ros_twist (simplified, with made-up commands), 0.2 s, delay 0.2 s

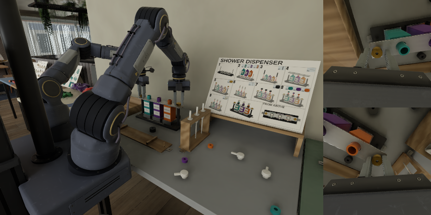R 574 -116 145, 0 0 -100, 57 -82 0, 24. L 572 160 143, 0 0 -100, -26 -97 0, 38. Base. Camera -163 -608 444, 72 60 -35, 63 -77 -2

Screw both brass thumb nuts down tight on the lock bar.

right_twist: {linear: {x: 0.000, y: 0.000, z: 0.000}, angular: {x: 0.00, y: 0.00, z: 0.00}}
right_gripper: {position: 0.038}
left_twist: {linear: {x: 0.000, y: 0.000, z: 0.000}, angular: {x: 0.00, y: 0.00, z: 0.00}}
left_gripper: {position: 0.038}
cmd_vel: {linear: {x: 0.000, y: 0.000}, angular: {z: 0.00}}
